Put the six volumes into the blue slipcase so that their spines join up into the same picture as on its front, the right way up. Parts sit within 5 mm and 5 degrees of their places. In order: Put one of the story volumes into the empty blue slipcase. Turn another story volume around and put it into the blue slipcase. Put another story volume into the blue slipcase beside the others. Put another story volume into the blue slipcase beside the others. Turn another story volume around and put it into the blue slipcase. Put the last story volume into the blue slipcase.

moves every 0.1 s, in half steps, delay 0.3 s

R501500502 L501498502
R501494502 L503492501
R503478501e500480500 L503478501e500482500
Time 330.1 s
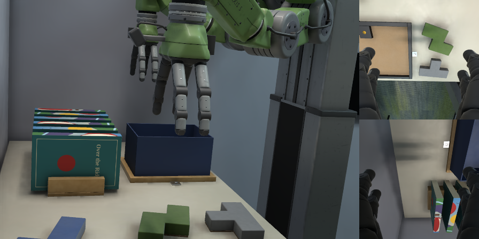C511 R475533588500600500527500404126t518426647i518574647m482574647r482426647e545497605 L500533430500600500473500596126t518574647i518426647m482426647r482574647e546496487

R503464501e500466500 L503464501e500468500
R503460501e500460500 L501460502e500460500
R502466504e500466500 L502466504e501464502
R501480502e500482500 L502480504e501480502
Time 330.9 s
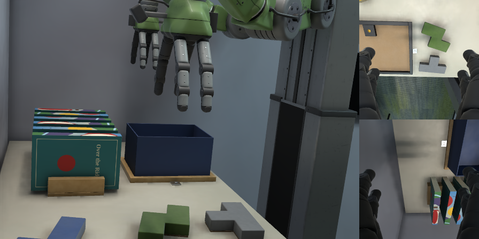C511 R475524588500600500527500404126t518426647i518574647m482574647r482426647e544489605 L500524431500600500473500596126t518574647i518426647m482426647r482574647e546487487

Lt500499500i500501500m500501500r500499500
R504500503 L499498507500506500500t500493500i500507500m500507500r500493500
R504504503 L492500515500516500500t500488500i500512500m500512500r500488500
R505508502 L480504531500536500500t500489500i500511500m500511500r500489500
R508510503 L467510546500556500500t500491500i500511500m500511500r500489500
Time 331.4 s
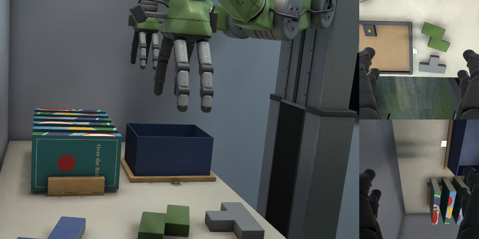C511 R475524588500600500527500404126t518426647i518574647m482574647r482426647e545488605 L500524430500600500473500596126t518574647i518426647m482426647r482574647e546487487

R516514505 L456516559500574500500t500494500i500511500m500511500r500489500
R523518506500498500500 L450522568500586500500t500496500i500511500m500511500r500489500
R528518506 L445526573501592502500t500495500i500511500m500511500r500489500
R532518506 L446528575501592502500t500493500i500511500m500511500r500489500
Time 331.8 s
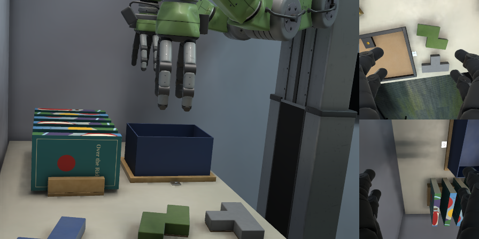C511 R476525588500600500527500404126t518426647i518574647m482574647r482426647e546490606 L496525436501600500498500600104t518560647i518440647m482440647r482560647e545487490

R535518507 L446528575501592502500t500492500i500511500m500511500r500489500
R535518507 L445528573500592500500t500491500i500511500m500511500r500489500
R537518506500498500500 L447528572500590500500t500491500i500512500m500512500r500488500
R537518506 L447528572501590502500t500491500i500512500m500512500r500488500
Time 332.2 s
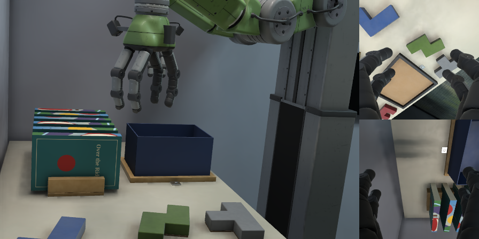C511 R481529589500600500528500404126t518426647i518574647m482574647r482426647e551493607 L484531452501600500561500579083t518553647i518454647m482454647r482546647e544489495

R537518506 L445528573501592502500t500492500i500505500m500505500r500495500
R537518506 L444526571501592502500t500489500i500506500m500506500r500494500
R535520507 L447526572503592501500t500488500
R535520507499498498500 L447528572503592501500t500496499i500509498m500509498r500491498e469490514
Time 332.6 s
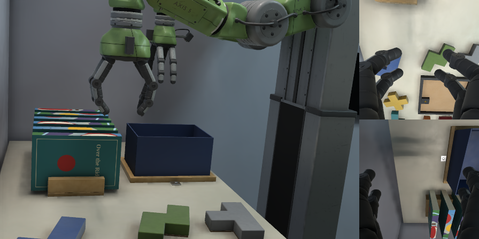C511 R490534590500600500529500404126t518426647i518574647m482574647r482426647e561497610 L470538469501600499599499513055t518540647i518469647m482469647r482531647e539491499

R536516504 L445528573501592502500t500499500i500501500m500501500r500499500
R537514506 L445528573501590502500t500497500i500499500m500499500r500501500
R535512507 L447526568501584502500
R532508506500498500500 L451522563501574502500
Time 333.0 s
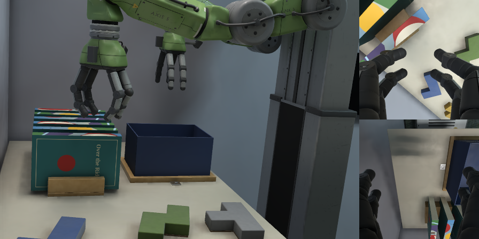C511 R496538591500600500530500404126t518426647i518574647m482574647r482426647e567498612 L460544483501600500588499453039t518529647i518474647m482474647r482526647e533490501

R527504504 L461518551501556502500
R523500502 L473516539501536502500
R516498501 L484510522501518502500
R512500501 L495506507
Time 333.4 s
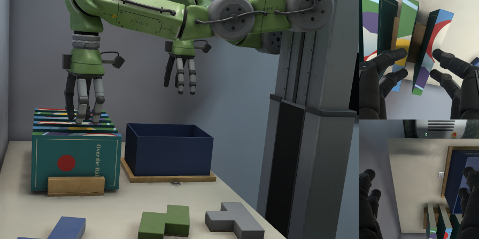C511 R503540592500600500530500405126t518426647i518574647m482574647r482426647e574498616 L448550498501600499544499410037t518527647i518474647m482474647r482526647e524489505

Re503514501
hold
hold
hold
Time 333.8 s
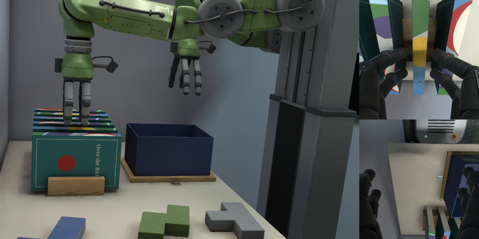C511 R506540593500600500531500405126t518426647i518574647m482574647r482426647e577497618 L443553504500600500527500404037t518526647i518473647m482473647r482526647e520489507

hold
hold
R504498500
L504498500
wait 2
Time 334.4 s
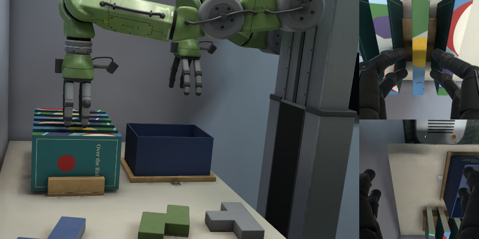C511 R507540593500600500531500405126t518426647i518574647m482574647r482426647e577498618 L443553504500600500527500404037t518526647i518473647m482473647r482526647e520489507

hold
L502510499t500496500i500504500m500504500r500496500
L503520501t500495500i500505500m500505500r500495500
L503522501t500495500i500505500m500505500r500495500
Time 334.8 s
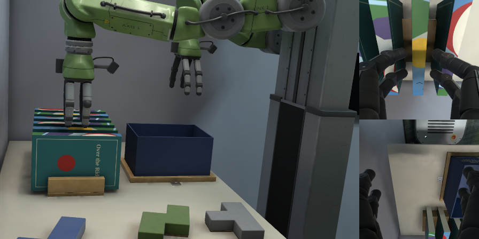C511 R507540593500600500531500405126t518426647i518574647m482574647r482426647e577498618 L444553504500600500527500404037t518526647i518473647m482473647r482526647e521489507

L503518501t500495500i500505500m500505500r500495500
L503512501t500495500i500505500m500505500r500495500
Lt500495500i500505500m500505500r500495500
Lt500500499i500505500m500505500r500495500
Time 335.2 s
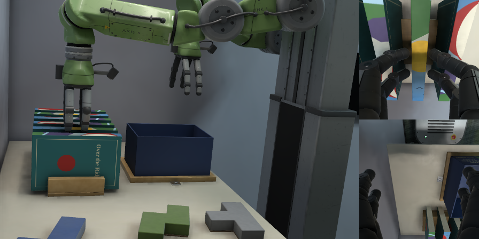C511 R507540593500600500531500405126t518426647i518574647m482574647r482426647e577498618 L444557504500600500527500404027t518521647i518478647m482478647r482522647e521491507

Lt500494497i500508497m500508497r500492497
Lt500483493i500523490m500523490r500477490
L502500499t500473487i500534481m500535481r500465480
L502498499t500472485i500537478m500537478r500462477
L502486499t500473486r500463478
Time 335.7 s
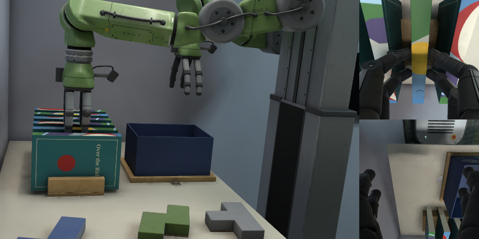C511 R507540593500600500531500405126t518426647i518574647m482574647r482426647e577498618 L444558504500600500527500404021t518519646i518482647m482482647r482518647e521491507

L503468501r500464479
L502436499
L503410501
L503394501e498452501
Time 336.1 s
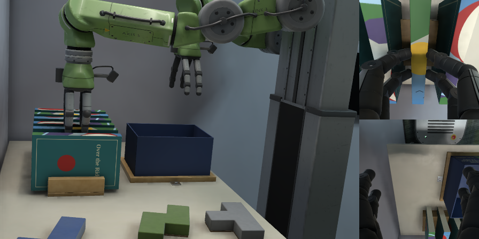C511 R507540593500600500531500405126t518426647i518574647m482574647r482426647e577498618 L444557504500600500527500404017t518516646i518483646m482483646r482516646e521491507

Re498508501 L506392504e498446501
Re497512499 L514404515e507452505
L529424530e516474510
L547452548e533504517
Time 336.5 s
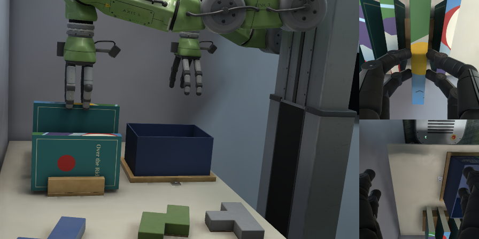C511 R507540593500600500531500405126t518426647i518574647m482574647r482426647e577498618 L444541504500600500527500404017t518516646i518483646m482483646r482516646e521484507

L563478562e546526519
Re501496502 L575492572500500500500e556530521
L578494577e559526519
L579496579500500500500e557524516
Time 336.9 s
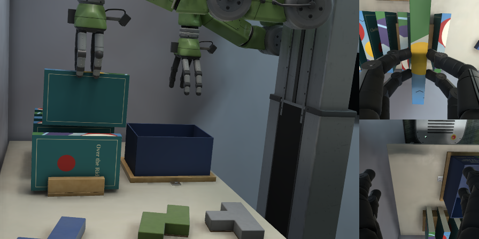C511 R507540593500600500531500405126t518426647i518574647m482574647r482426647e577499618 L450525510499600500527500404017t518516646i518483646m482483646r482516646e525480509

L579500579500500500500
L579500579501500502500
L580498578499500503500
L579498576
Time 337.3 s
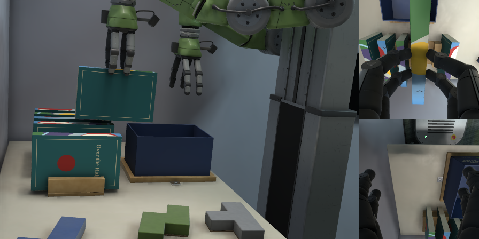C511 R507540593500600500531500405126t518426647i518574647m482574647r482426647e577499618 L466524526498600499527500404017t518516646i518483646m482483646r482516646e538486513

L574500574501500502500
L564500564501500502500
L552500550500500500500
L535500534
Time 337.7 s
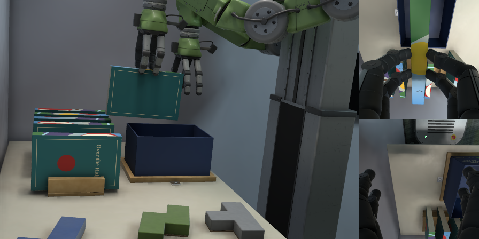C511 R507540593500600500531500405126t518426647i518574647m482574647r482426647e577499618 L482524542496600498527499404017t518516646i518483646m482483646r482516646e550489514

L522500520
L509500509
hold
hold
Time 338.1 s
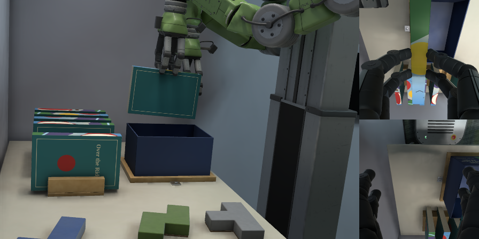C511 R507540593500600500531500405126t518426647i518574647m482574647r482426647e577499618 L494525554495600498528499404017t518516646i518483646m482483646r482516646e555491514

hold
hold
hold
hold
L499498498
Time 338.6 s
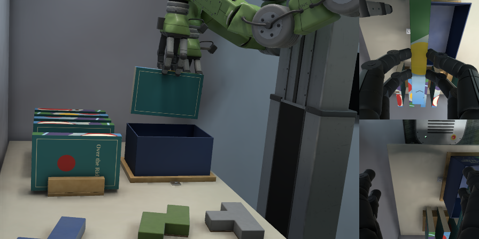C511 R507540593500600500531500405126t518426647i518574647m482574647r482426647e577499618 L495525555495600498528500404017t518516646i518483646m482483646r482516646e555491514

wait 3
L502512499
L502528499
Re500498500 L506534499500502500500e508522494
L510534502
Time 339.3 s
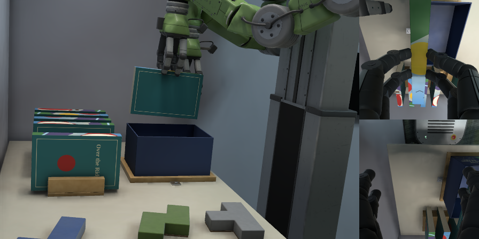C511 R507540593500600500531500405126t518426647i518574647m482574647r482426647e577499618 L494525555495600498528500404017t518516646i518483646m482483646r482516646e555491514

L504540500502500499500e509512491
L495550496504500495500
L493568495506500495500
L491584496506500495500
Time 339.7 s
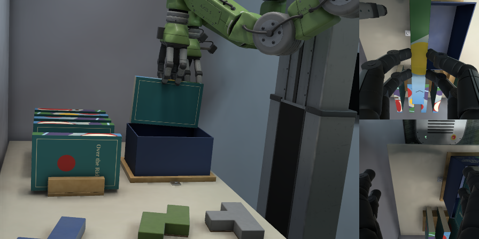C511 R507540593500600500531500405126t518426647i518574647m482574647r482426647e577499618 L495532555495600498527499404017t518516646i518483646m482483646r482516646e556496513

L493582499e503534496
L497570504
L500546504
L502524504503500501500t500474487i500538477m500537478
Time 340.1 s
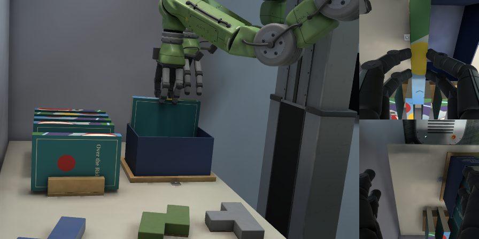C511 R507540593500600500531500405126t518426647i518574647m482574647r482426647e577499618 L494547554499600501527501404017t518516646i518483646m482483646r482516646e556503512

L501510502
hold
hold
L502498499
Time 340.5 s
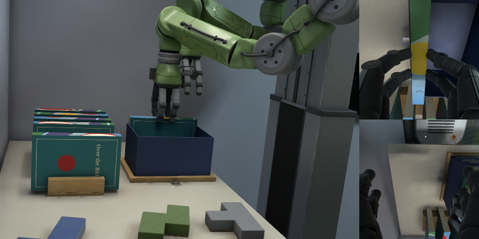C511 R507540593500600500531500405126t518426647i518574647m482574647r482426647e577499618 L493558555500600502527502404017t518516646i518483646m482483646r482516646e557507512

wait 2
Lt500480491i500530485m500529485r500471486
L502496499t500493497i500511496m500511496r500490496
L500486500t500501500i500499500m500499500r500501500
L497474499t500501500m500499500r500501500
L489466497497500499500t500501500i500499500m500499500r500501500
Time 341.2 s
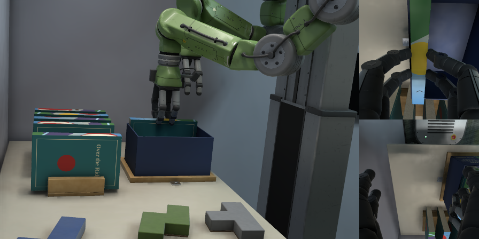C511 R507540593500600500531500405126t518426647i518574647m482574647r482426647e577499618 L493559555499600503527503404018t518517646i518483646m482483646r482517646e557507512

L477466494t500502500i500498500m500499500r500501500
L454478490497500499500t500507500i500493500m500493500r500507500
L433492487497500499500t500507500i500493500m500493500r500507500
L418500486r500506500
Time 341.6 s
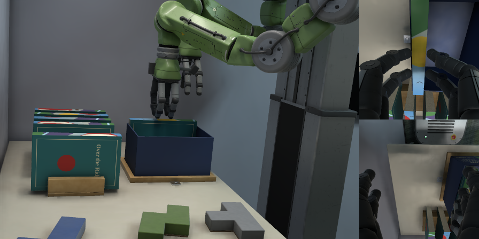C511 R507540593500600500531500405126t518426647i518574647m482574647r482426647e577499618 L492553555499600502527502404021t518519646i518481646m482481646r482519646e556505512

L410500483498500501500m500497500
L406498483
L408498482
L408498482
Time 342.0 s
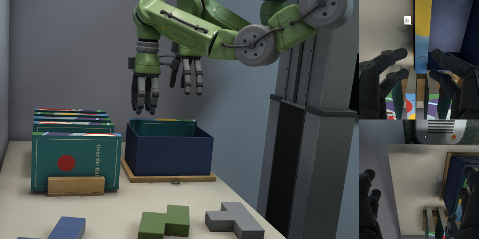C511 R507540593500600500531500405126t518426647i518574647m482574647r482426647e577499618 L476552552500600500527500404035t518526646i518474646m482475646r482526646e545503517

L408498482
L409498481
L413500484
L423504485
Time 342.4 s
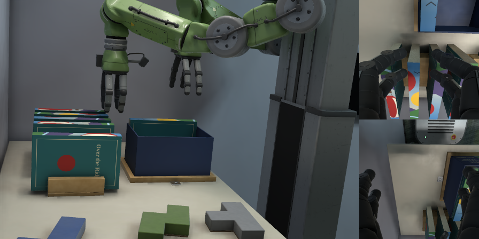C511 R507540593500600500531500405126t518426647i518574647m482574647r482426647e577499618 L456552548501600500527500404036t518526646i518474646m482474646r482526646e529499521

L437506487
L460506491
L478504496
L492502497
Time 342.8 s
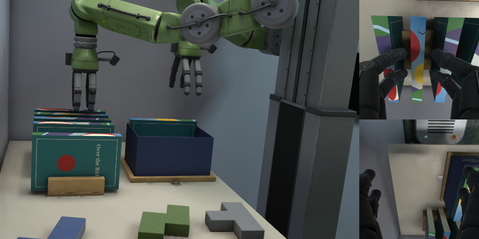C511 R507540593500600500531500405126t518426647i518574647m482574647r482426647e577499618 L438552545501600500527499404036t518526646i518474646m482474646r482526646e513493523

hold
hold
hold
L502510499t500498500i500503500m500502500r500498500
